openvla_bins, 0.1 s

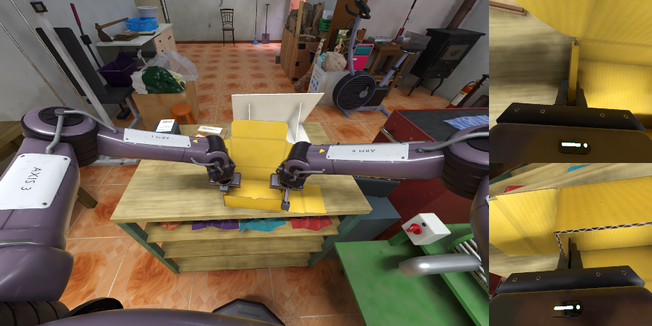R 152 98 708, 6 31 95, -99 -8 8, 2. L -65 94 721, 3 36 93, 100 7 -6, 10. Base. Head 9 46. Camera 607, 0 -70 -71

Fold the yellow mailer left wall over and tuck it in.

128 122 123 127 127 127 51 128 128 128 128 130 128 0 128 128 128 128 128
